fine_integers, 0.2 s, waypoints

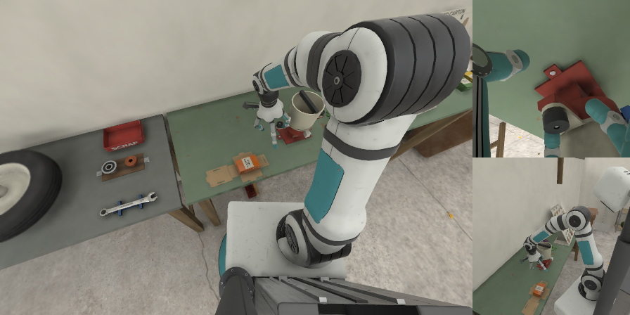R 523 40 955, 9 -24 -97, 34 -90 26, 78, tips 0 -45 147, 113 -37 129, 26 36 147, -30 43 148, -113 -37 129. Base. Camera 8 188 1581, 48 1 -88, 2 -100 0
52285,3968,95481,28342,5185,646,7833,0,-4493,14667,11281,-3676,12906,2648,3589,14663,-2965,4266,14776,-11254,-3684,12914,0,0,0

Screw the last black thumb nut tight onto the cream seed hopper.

51967,5488,95516,28350,5180,666,6563,0,-4536,14663,11257,-3680,12945,2676,3663,14654,-2575,3464,14623,-11259,-3694,12906,3,-4,-1
